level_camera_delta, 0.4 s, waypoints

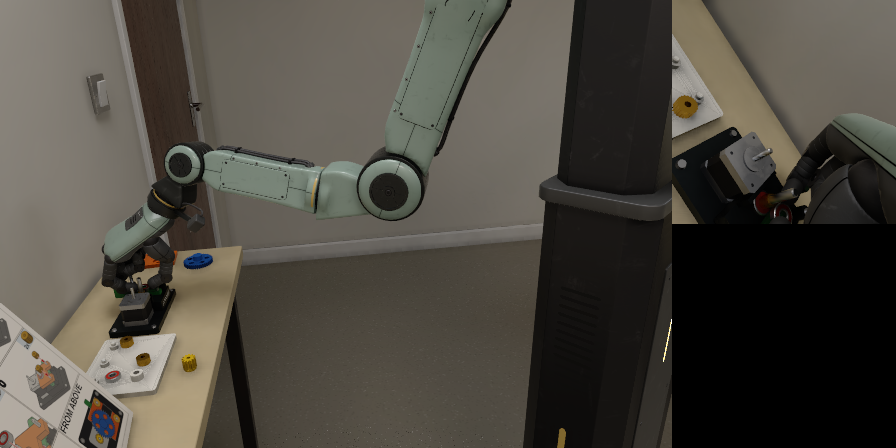R -384 433 836, -7 97 23, -95 1 -33, 7, tips 23 37 130, 24 71 132, 8 54 76, -14 52 68. Base. Camera 1313, -2 36 93, 100 6 0

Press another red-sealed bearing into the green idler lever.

R501501500500500500502t500499500i500501501m500499501r500500500 B500500500
